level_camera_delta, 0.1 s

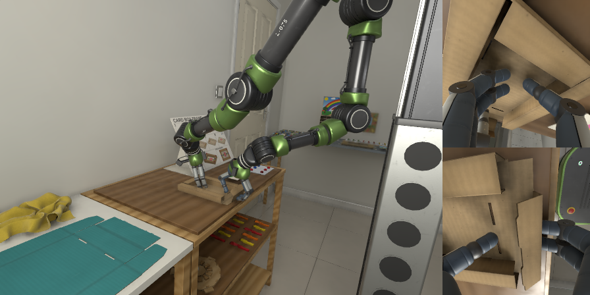R 67 398 922, -16 98 10, 84 19 -50, 45, tips 0 -31 130, 12 31 130, -12 31 130. L -53 381 994, 30 95 -3, 3 2 100, 16, tips 0 17 145, 12 -16 146, -12 -16 146. Base. Camera 1195, 1 22 98, 100 -6 0

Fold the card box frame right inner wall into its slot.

R497495502512500520499t500499500i500499500m500498500 L502511498501501499499t500500500i500501503m500500500 B500500500
